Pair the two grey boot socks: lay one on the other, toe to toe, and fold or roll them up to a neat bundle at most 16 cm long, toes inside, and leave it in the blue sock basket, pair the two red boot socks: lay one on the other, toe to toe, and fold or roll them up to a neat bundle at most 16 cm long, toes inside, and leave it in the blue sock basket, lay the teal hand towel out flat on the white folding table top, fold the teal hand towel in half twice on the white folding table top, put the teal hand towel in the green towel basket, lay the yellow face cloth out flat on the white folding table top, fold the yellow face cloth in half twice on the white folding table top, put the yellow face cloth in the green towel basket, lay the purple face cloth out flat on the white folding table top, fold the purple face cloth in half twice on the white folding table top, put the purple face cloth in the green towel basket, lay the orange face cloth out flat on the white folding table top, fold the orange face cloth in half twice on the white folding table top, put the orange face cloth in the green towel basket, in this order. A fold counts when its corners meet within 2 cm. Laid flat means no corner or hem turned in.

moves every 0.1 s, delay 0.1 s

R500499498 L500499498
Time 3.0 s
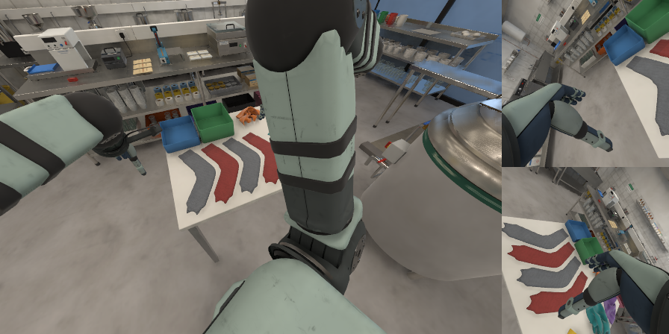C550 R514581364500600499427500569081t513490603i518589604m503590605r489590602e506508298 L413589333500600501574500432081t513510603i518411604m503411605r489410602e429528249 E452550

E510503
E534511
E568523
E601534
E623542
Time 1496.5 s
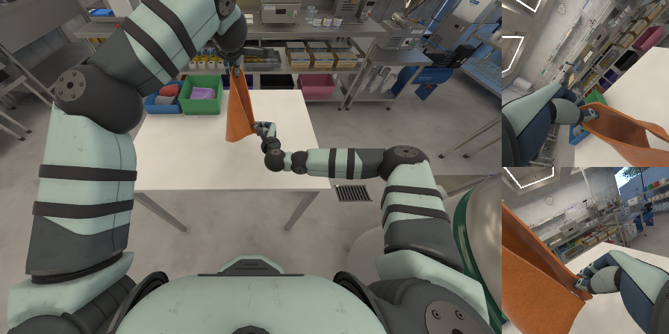C556 R502612376433526569572500570000t512532606i518542606m502542606r489538603e580580305 L483567385497596526513526404000t518466606i513454606m503459605r489462602e444538305 E500556

hold
R501499500501499499500 L498499499
R503498501501498497500 L497500500501502500500
R505495503502497493500 L495501502502503500500e489500499
R507493505503495490500 L493501503503504499500e485500500
R509492507503494488500e509491496 L492501503503505499500e482501500
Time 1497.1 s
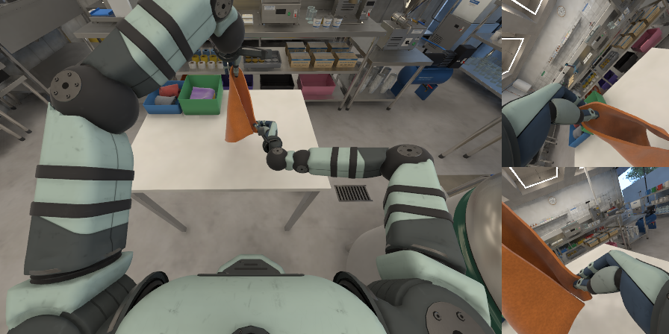C556 R503612377432528568570496572000t512532606i518542606m502542606r489538603e581578305 L482567386497596527510528404000t518466606i513454606m503459605r489462602e441537305 E500556

R510491507503494487500e509491495 L492502504503506499500e481503500
R510490508504493486500e508488495 L492503505504507499500e479504500
R510490508504493485500 L492503505504507499500e479505499
R509489508504493486500 L492504505504507499500
R509489509504493486500 L492504504504507499500
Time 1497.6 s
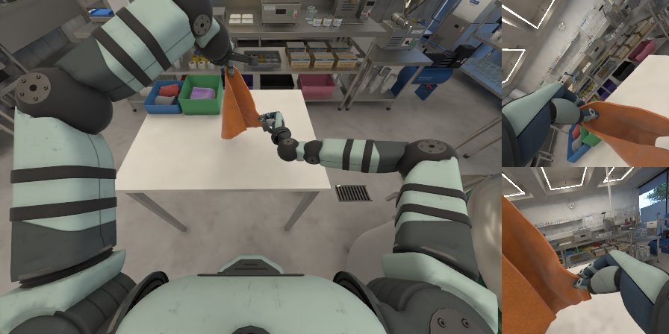C556 R508608381433541562557476578000t512533606i518542606m502542606r489538603e586571303 L478568390502594534501534406000t518466606i513454606m503459605r489462602e431538304 E500556

R509488509504493486500 L493504504504507499500
R509488509504493485500 L493504505504507499500
R509487509504493486500 L493504505504506499500
R507488508503493486500 L494505504504506499500
R507487508504493486500 L495505504504507499500
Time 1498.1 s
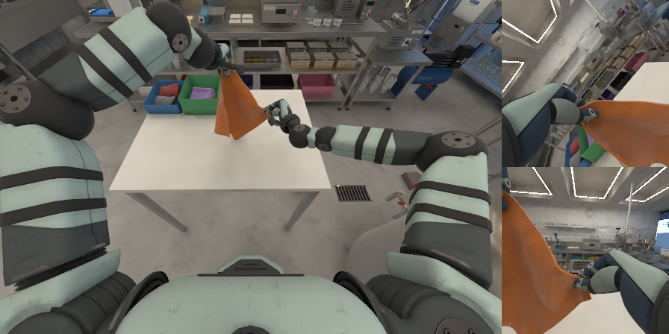C556 R513602386437554557538458582000t512533606i518542606m502542606r489538603e589564300 L475571393508592539490540409000t518466606i513454606m503459605r489462602e421542304 E500556

R506487508504493486500 L495505505504507499500
R506487509504493486500 L495506505504507499500
R505486509504493486500 L496506504504507499500
R505486509504493485500 L496507504504506499500
R505485509504493486500 L496507504504506499500
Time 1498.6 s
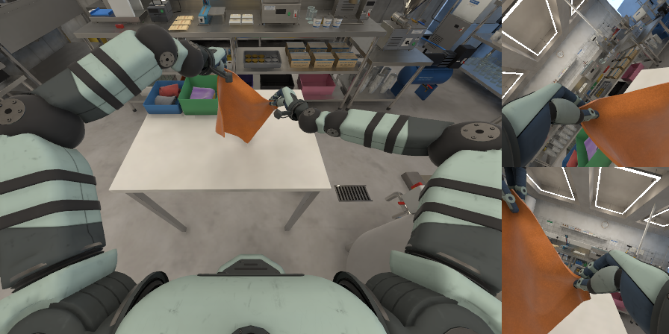C556 R517597391446565553515446583000t513533605i518542606m502542606r489538603e588556299 L473574396514588545479547414000t518466606i513454606m503459605r489462602e413548303 E500556

R505486508504494486500 L497506504504507499500
R505486508504494486500e494492501 L497507504504507499500
R504486508504493486500 L498506504504507499500
R504486508503493486500 L498507504504506499500
R503486509504493486500 L498507504504506499500
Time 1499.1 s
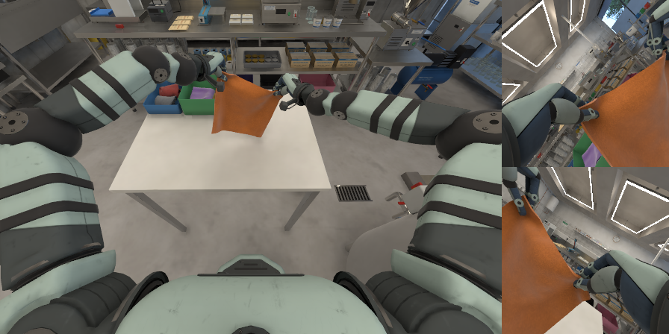C556 R520590397458575551490440579000t513533605i518543606m502542606r489538603e586550298 L472578399521585549470553421000t518466606i513454606m503459605r489462602e408553303 E500556

R503486508504493486500 L498507504504506499500
R503487507503494487500 L498506504503506499500
R502488506503495489500 L499505503503505499500
R501492504502497492500 L499504502502504500500
R501494502502498495500 L500502501502502500500
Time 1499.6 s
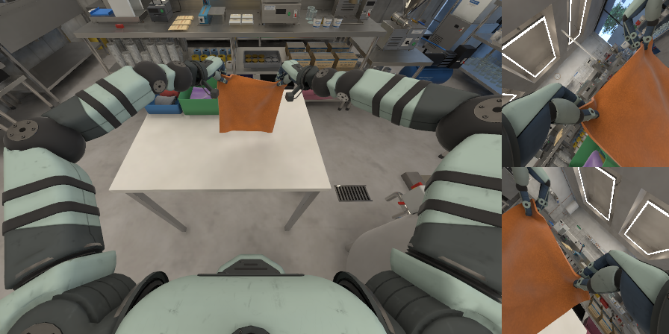C556 R522584401470581551466441573000t513534605i518543606m502542606r489538603e581545299 L471582402527581551463558427000t518466606i513454606m503459605r489462602e406558303 E500556

hold
L500500498
hold
hold
hold
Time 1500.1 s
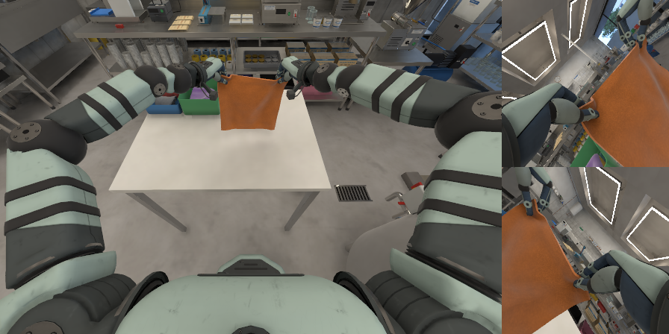C556 R523582402473581552462441572000t513534605i518543606m502542606r489538603e580544299 L471582403528581552462559429000t518466606i513454606m503459605r489462602e406559303 E500556

R500499499
hold
hold
hold
hold
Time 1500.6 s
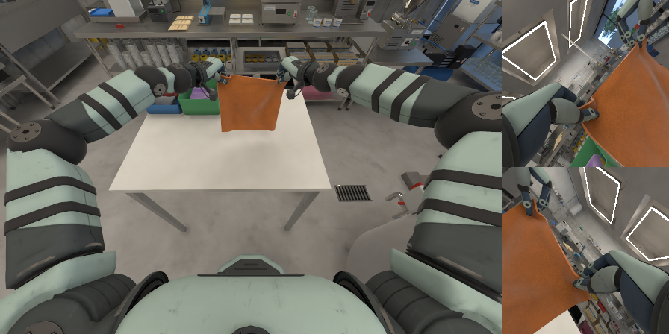C556 R523582402473581552463441572000t513534605i518543606m502542606r489538603e580544299 L471582403528581552462559429000t518466606i513454606m503459605r489462602e406559303 E500556

hold
hold
hold
hold
hold
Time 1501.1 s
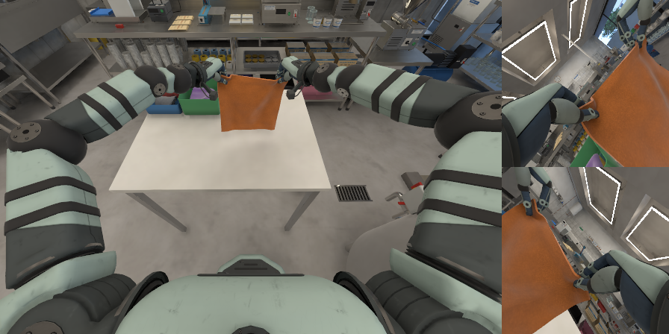C556 R522582402473581552463441572000t513534605i518543606m502542606r489538603e580544299 L471582403528581552462559429000t518466606i513454606m503459605r489462602e406559303 E500556

hold
hold
hold
hold
hold
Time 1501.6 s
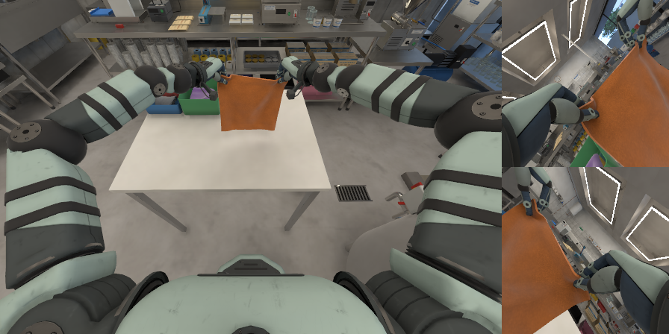C556 R522582402473581552463441572000t513534605i518543606m502542606r489538603e580544299 L471582403528581552462559429000t518466606i513454606m503459605r489462602e406559303 E500556

hold
hold
hold
hold
hold
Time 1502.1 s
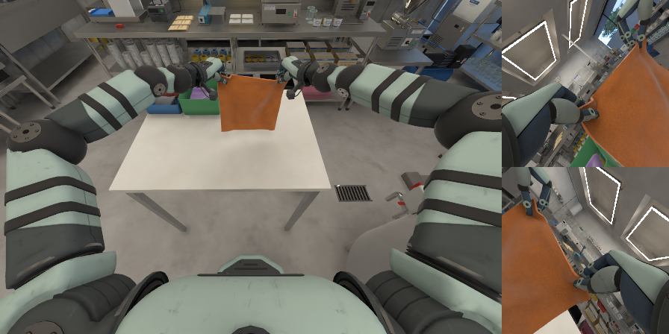C556 R523582402473581552463441572000t513534605i518543606m502542606r489538603e580544299 L471582403528581552462559429000t518466606i513454606m503459605r489462602e406559303 E500556

hold
hold
R500501498 L500502498
R500503497 L500506498
R501507496 L500511496500501500500
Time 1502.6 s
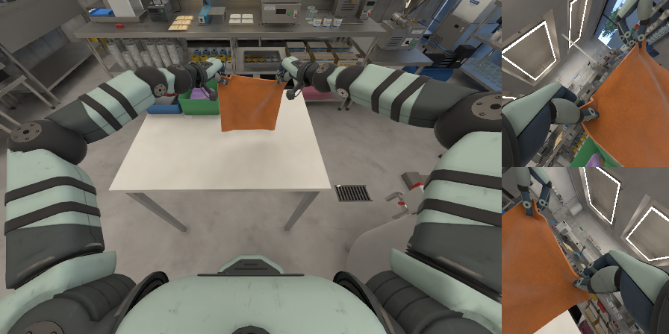C556 R522583402473581552463441572000t513534605i518543606m502542606r489538603e580544299 L471583403528581552462559429000t518465606i513454606m503459605r489462602e406559303 E500556

R501510493501500501500 L500515494
R502513490 L500518490501500499500e493515499
R502514486 L500517487501500499500
R501514481501500500500 L499515482
R501514478 L499513479
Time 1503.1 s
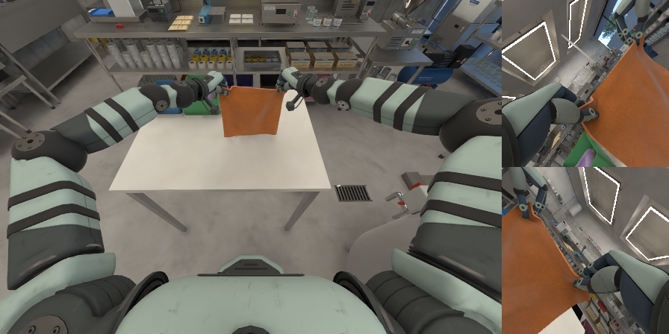C556 R523590398472580553463440571000t513534605i518543606m502542606r489538603e583546298 L471592398529580552462560430000t518465606i513454606m503459605r489462602e402564302 E500556

R501514477 L499514479
R500515478e512509496 L500515480
R500516480e511510497 L500516481
R501517481e509508497 L499516482
R501518481 L499516482501500500500
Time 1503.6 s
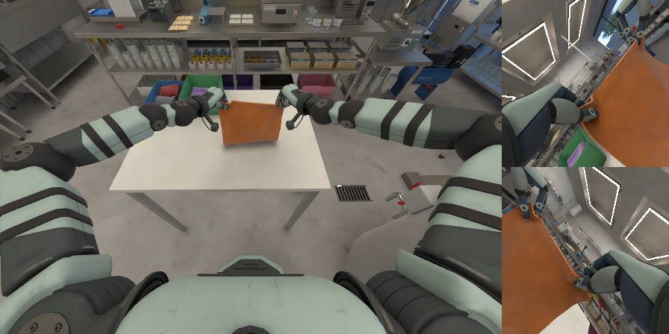C556 R523598387472580554463440571000t513534605i518543606m502542606r489538603e590548295 L471600389529580552462560430000t518466606i513454606m503459605r489462602e396567298 E500556

R501518482500500501500 L499517483
R500518482 L499517483
R501518482 L500518483500500499500
R501519482501500500500 L500517483
R501518482 L500516483501500500500
